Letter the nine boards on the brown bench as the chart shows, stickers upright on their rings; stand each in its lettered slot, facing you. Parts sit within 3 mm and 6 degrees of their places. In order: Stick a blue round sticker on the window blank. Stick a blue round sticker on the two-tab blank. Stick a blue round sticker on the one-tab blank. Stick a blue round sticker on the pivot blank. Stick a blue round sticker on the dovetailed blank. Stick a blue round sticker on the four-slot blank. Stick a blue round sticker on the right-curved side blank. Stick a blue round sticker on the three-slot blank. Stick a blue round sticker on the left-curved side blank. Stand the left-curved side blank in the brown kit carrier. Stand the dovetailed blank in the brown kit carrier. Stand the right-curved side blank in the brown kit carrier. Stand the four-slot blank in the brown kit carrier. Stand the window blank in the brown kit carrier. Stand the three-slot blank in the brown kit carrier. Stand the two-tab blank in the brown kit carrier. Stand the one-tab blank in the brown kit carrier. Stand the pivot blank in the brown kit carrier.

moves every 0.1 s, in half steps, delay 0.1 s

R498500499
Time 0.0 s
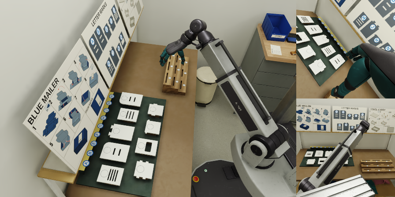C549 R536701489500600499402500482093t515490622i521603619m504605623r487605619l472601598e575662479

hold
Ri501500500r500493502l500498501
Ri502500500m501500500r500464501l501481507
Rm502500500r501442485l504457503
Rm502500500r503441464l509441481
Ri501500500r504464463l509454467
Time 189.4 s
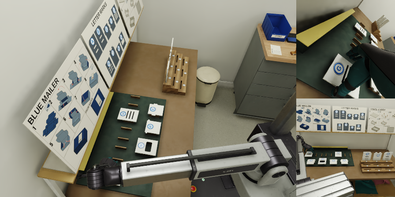C549 R454777368501600500517500599093t515491622i521604619m504603623r488604620l471601599e477727344

R499514502i500491503m500494500r500496500l500495503
R500506500t500505500m500494500r500496500
Rt500502500i500505498m500499500r500498500
Rt500508501i500503499m500499501
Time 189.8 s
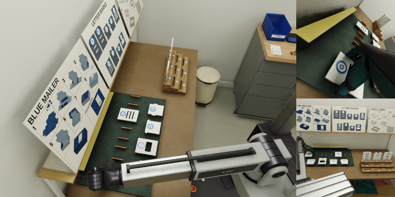C549 R454780368501600500517500599086t515497622i521598621m504597622r488597620l472595602e477728344

Rt500514501i500499500m500497501
Rt500517501i500495502m500495501r500498500
Rt499514501i500496501m500493500r500496501
Rt499514500i500496501m501492500
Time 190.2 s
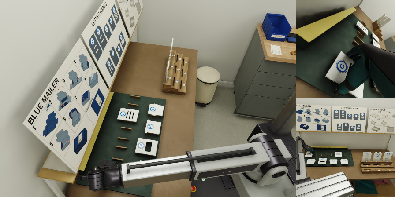C549 R454780368501600500517500599084t516500622i521600620m504599623r488598619l472595602e477728344

hold
R500498504
R504480516502500501500
R513460536502500504500
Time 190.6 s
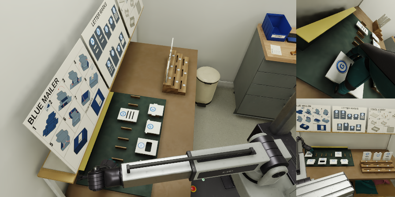C549 R454780368501600500517500599084t516500622i521600620m504598623r488598620l472595602e477728344

R527448563501500505500
R538446588500500507500
R546446605502500508500
R550450610502500508500
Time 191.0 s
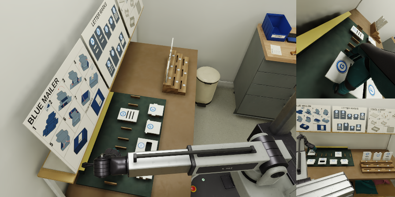C549 R460768384496600501517500599084t516500622i521599620m504598623r488598620l472595602e488717360

R556456609502502508500
R559460608504502509500
R560462609504500509500
R563464608504500509500t498515500m500493500
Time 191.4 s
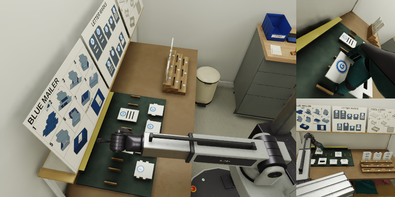C549 R471760404490599502517500599084t516500622i521599620m504598623r488598620l472595602e499712374

R567466606504500509500
R568466604504500509500
R570468605504500509500
R571470603504500509500
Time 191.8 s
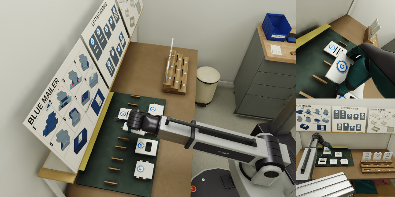C549 R485752427483598503517500599084t515500622i521600620m504598623r487598620l472595602e516706393

R572472602504502509500
R574474601504502509500
R574474601505500510500
R577474600505500510500
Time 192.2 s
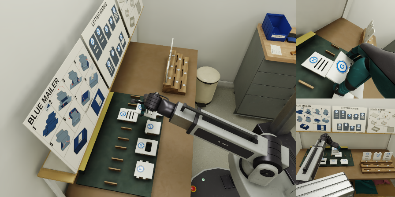C549 R502745453475597505517499599084t515500622i521600620m504598623r487598620l472595602e538702414

R578476599504502512500
R579476597504502512500
R581478598504500512500
R581478598504500512500
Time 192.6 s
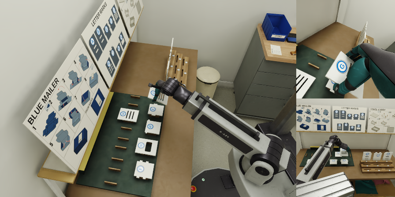C549 R519739474466594507517499599084t515500622i521600620m504598623r487598620l472595602e557699430

R581478598506502513500
R581480598505502515500
R582482596505500515500
R582482596505500515500
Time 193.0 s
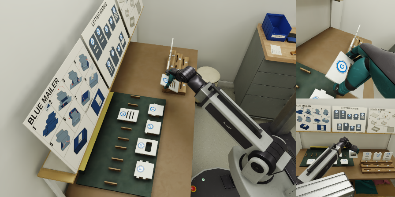C549 R535735493457590509517498599084t515500622i521600620m504598623r487598620l472595602e570698442

R581484598504502516500
R580484600506502518500
R577486600507500519500r502496501
R575488604506500520500
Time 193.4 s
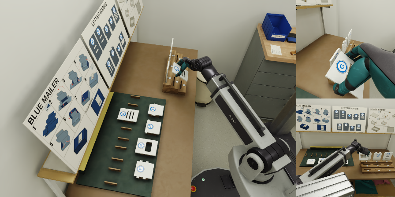C549 R552732514446584511517498599084t515500622i521600620m504598623r487598620l472595602e588698459

R569490610505502522500
R563492613506502525500r500497501
R553494616508500526500
R540498620508500528500
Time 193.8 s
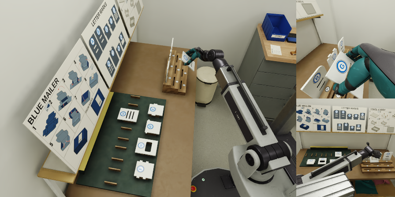C549 R567729538433573514517497598084t515500622i521600620m504598623r488598620l472595602e604700479

R520504625507502530500
R502512625506502532500
R480522621508500533500
R465532616509500531500
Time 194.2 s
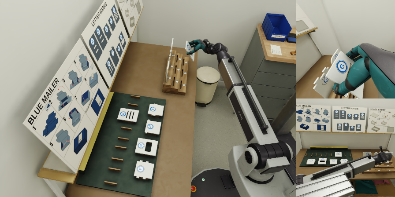C549 R572729565419556517518496598084t515500622i521600620m504598623r488598620l472595602e614708504

R454540599508502528500
R450546579506502525500
R454550556505502519500
R462550540504500516500
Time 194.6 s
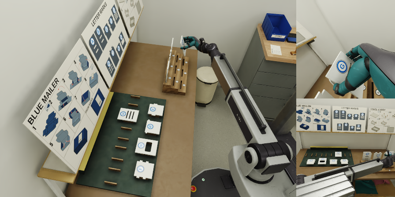C549 R564738589409535520519494598084t515500622i521600620m504598623r488598620l472595602e608726528

R474548524502500513500
R482542515502502508500
R487536506501502505500
R492530502t500514501r501498500
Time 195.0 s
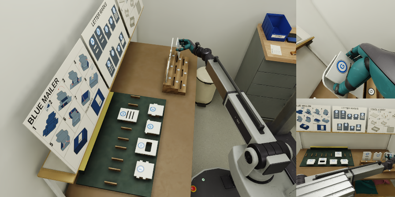C549 R559747594406528521520494598084t515500622i521600620m504598623r488598620l472595602e606735532

R494520499501500503500
hold
Rr500497501
hold
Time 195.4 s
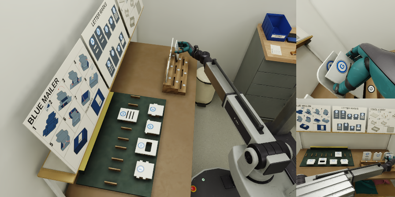C549 R558751595406526521520494598084t515500622i521600620m504598623r488599620l472595602e605740532

hold
hold
R498496496
R499496495
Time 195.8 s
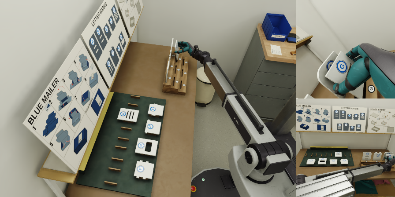C549 R558751594406526521520494598084t515500622i521600620m504598623r488598620l472595602e605740532

hold
hold
hold
R498504496501498498500
R497512493502498497500
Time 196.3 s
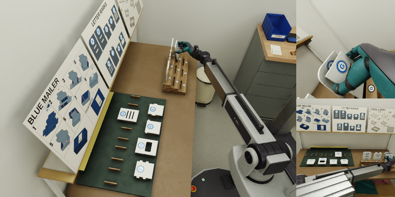C549 R558752594406526521520494598084t515500622i521600620m504598623r488598620l472595602e605740532

R497514493t501514500r500498500
R497514493503500499500
R495514492504500500500
R494512494502500504500
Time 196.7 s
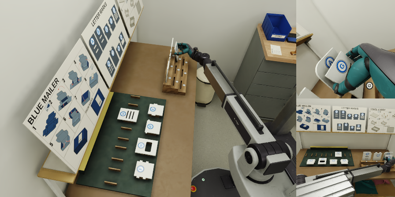C549 R558755593406527521519492598084t516500622i521600620m504598623r488598620l472595602e605743531

R495506492502500504500r500497501
R496500491501500503500
R499498495496498502500
R498500499493496503500
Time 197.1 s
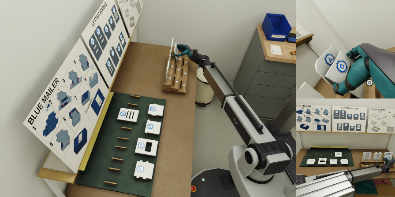C549 R557756592405524521519492598084t515500622i521600620m504599622r488599620l472595602e605746530

R498502503492496502500
R500502504492496505500
R509506501496496514500
R517508499499498521500
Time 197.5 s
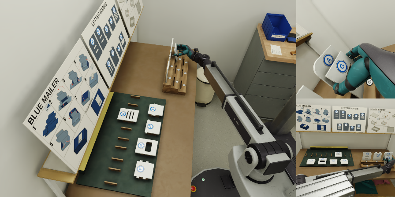C549 R558757593403520516516498599084t515500622i521600620m504599622r488599620l472595602e607747533

R514506499500500516500
hold
R499498497
hold
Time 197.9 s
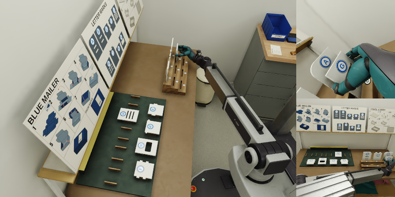C549 R560758593402513516516499599084t516500622i521600620m504599622r488599620l472595602e609750533

R499498497
R504504498500500507500
R509510496501500514500
R509514496502502515500
R508512495503502514500t499510501i500497501m500494501r500498500
